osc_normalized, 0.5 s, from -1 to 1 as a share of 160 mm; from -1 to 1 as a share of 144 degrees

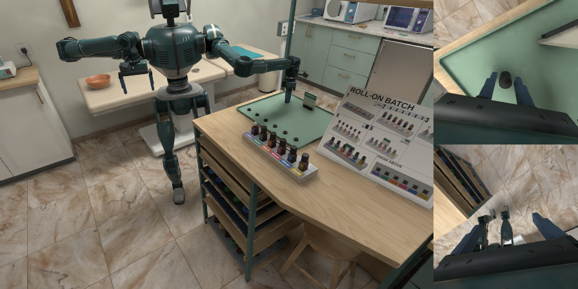R 366 -199 232, 0 0 -100, 0 -100 0, 110. L 287 591 30, 0 0 -100, 95 -30 0, 38. Base. Camera 1470 -74 685, -79 16 -60, 22 97 -4

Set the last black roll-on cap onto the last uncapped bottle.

[0.000, 0.000, 0.000, 0.000, 0.000, 0.000, -1.00, 0.000, 0.000, 0.005, 0.000, 0.000, 0.000, 1.00, 0.000, 0.000, 0.000]
